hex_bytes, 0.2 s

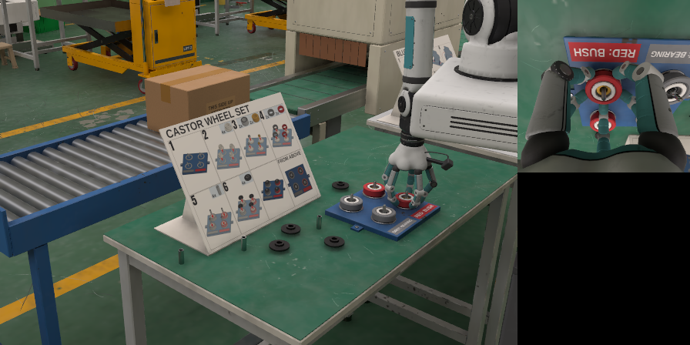R 386 686 1459, 0 100 0, -100 0 7, 54, tips 0 -35 147, 34 -11 147, 21 28 147, -20 28 147, -33 -11 147. Base. Camera 722, 0 39 92, 100 -1 0

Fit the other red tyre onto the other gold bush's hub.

800800800800800800A358007DE8028237F180381D81480580281A8047DE7F4804800800800
